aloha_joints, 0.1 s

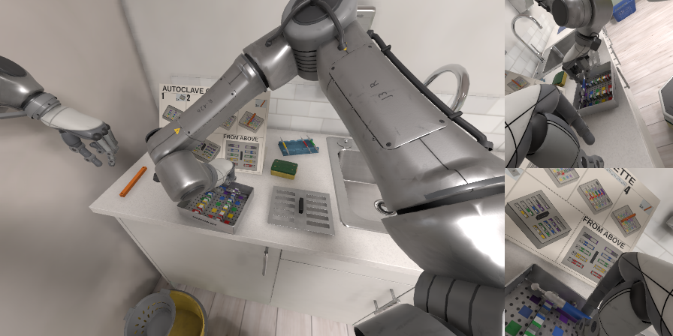R joints 114 29 -107 109 -107 91 -39, 548 -61 64, 16 -13 -98, 76 -62 21, 0, tips 17 40 134, 17 61 135, 7 48 68, -11 47 60. L joints 110 64 -125 77 -15 70 79, 630 233 173, 0 0 -100, 24 97 0, 7, tips 16 -34 134, 17 -67 135, 7 -47 80, -11 -43 71. Torso joints 694. Base. Head -18 41. Camera 137 -24 491, 72 -23 -65, -30 -95 0
[1.913, 1.119, -2.178, 1.349, -0.266, 1.215, 1.379, 0.07, 0.016, -0.034, 0.134, 0.017, -0.067, 0.135, 0.007, -0.047, 0.080, -0.011, -0.043, 0.071, 1.992, 0.512, -1.872, 1.902, -1.859, 1.582, -0.684, 0.00, 0.017, 0.040, 0.134, 0.017, 0.061, 0.135, 0.007, 0.048, 0.068, -0.011, 0.047, 0.060, 0.694, 0.000, 0.000, 0.000, -0.309, 0.710]

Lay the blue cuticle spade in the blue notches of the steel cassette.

[1.913, 1.119, -2.178, 1.349, -0.266, 1.215, 1.379, 0.06, 0.016, -0.034, 0.135, 0.016, -0.067, 0.135, 0.007, -0.047, 0.080, -0.011, -0.043, 0.071, 1.988, 0.510, -1.875, 1.906, -1.870, 1.578, -0.675, 0.00, 0.018, 0.051, 0.130, 0.019, 0.050, 0.132, 0.007, 0.048, 0.067, -0.011, 0.047, 0.060, 0.694, 0.000, 0.000, 0.000, -0.307, 0.709]
